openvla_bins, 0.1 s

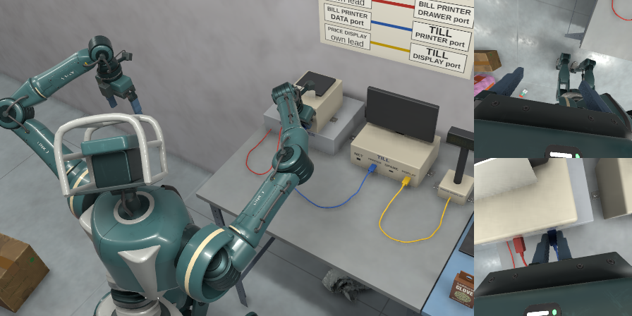R 227 -113 1602, 42 36 84, 77 34 -53, 16. L -334 -147 1452, 16 70 70, 77 35 -53, 110. Base. Camera 1197, -16 -70 -70

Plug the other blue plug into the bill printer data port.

128 128 128 128 128 128 0 128 128 128 128 128 128 255 128 128 128
